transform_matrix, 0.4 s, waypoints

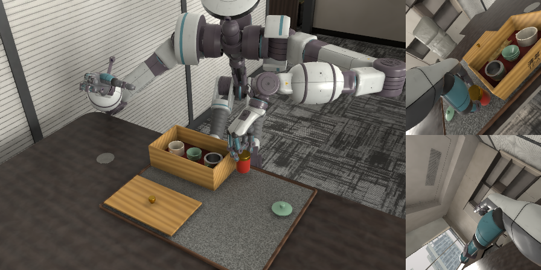R 706 -304 1149, 51 85 14, 75 -52 41, 119, tips 21 -14 152, 30 130 154, 6 130 155. L 651 118 887, 9 11 -99, -81 59 0, 27, tips 22 -24 153, 22 -90 154, 9 -54 85. Camera 1836 263 1760, -81 -19 -55, -21 98 -4
right matrix: -0.419 0.748 0.515 0.706 0.101 -0.525 0.845 -0.304 0.902 0.406 0.144 1.149; gripper: 0.119; thumb: 0.021 -0.014 0.152; index: 0.030 0.130 0.154; middle: 0.006 0.130 0.155
left matrix: -0.584 -0.807 0.087 0.651 -0.799 0.591 0.111 0.118 -0.141 -0.005 -0.990 0.887; gripper: 0.027; thumb: 0.022 -0.024 0.153; index: 0.022 -0.090 0.154; middle: 0.009 -0.054 0.085

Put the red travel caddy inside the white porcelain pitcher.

left matrix: -0.610 -0.787 0.093 0.648 -0.779 0.617 0.107 0.107 -0.141 -0.008 -0.990 0.984; gripper: 0.013; thumb: 0.022 -0.034 0.151; index: 0.023 -0.079 0.152; middle: 0.009 -0.054 0.081
